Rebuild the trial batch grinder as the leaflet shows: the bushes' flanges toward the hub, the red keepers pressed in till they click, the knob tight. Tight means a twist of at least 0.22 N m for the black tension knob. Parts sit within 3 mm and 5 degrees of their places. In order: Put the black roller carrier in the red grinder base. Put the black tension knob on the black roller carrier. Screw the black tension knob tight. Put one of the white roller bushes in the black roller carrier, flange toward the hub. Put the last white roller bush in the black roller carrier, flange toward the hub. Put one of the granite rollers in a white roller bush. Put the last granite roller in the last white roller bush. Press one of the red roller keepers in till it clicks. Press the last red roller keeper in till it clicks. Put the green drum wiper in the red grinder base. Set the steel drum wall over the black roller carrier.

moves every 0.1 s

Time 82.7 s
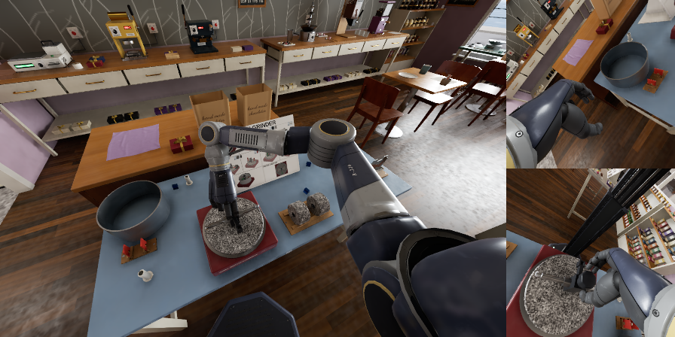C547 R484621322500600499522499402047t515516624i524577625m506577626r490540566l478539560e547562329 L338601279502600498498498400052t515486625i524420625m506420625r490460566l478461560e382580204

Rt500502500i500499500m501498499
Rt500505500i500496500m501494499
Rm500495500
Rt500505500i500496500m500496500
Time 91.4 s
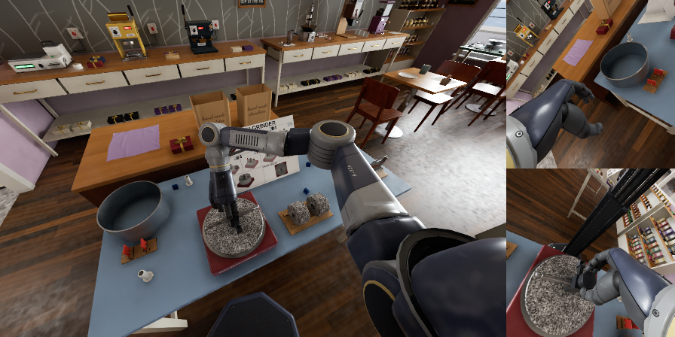C547 R484622322500600500521500402035t515521624i524570625m507571626r490540566l479539560e547563329 L337601279501600498498498400052t515486625i524420625m506420625r490460566l478461560e382581204

Rt502522494i499492498m500490496r500500498l500500497
Rt503533489i498486496m499483494r500500497
R501500499t503534488i498484496m499482493l501500497
Ri498483496m499481493r500500497l501501498
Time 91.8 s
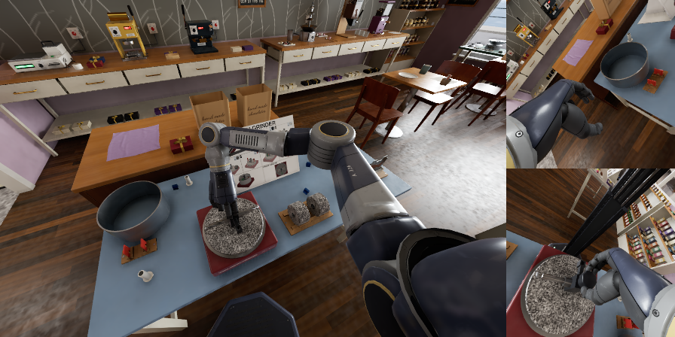C547 R484622322500600500521500402031t515524624i524569625m506570625r491540563l479539556e547563329 L337601279501600498498498400052t515486625i524420625m506420625r490460566l478461560e382581204

Rr500500497l501501498e497505500
Rt504534487i498484495l500500498e500512499
R501500499500502500500r500500497l500500498e501514499
R501500499500520500500e516508500
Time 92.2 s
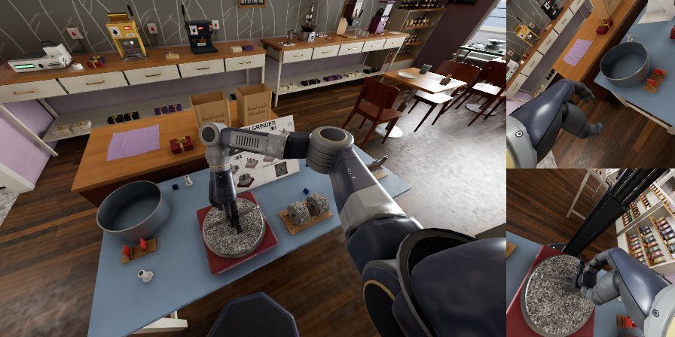C547 R484622322500600500516500401031t516524624i524569625m506569625r491540559l479540554e547566329 L337601279501600498498498400052t515486625i524420625m506420625r490460566l478461560e382581204

R501500499501540500500r499501497l500501498
R502501499501549500500
R502501499500551501500
R501501500500552501500t503534487r500501499l500501499
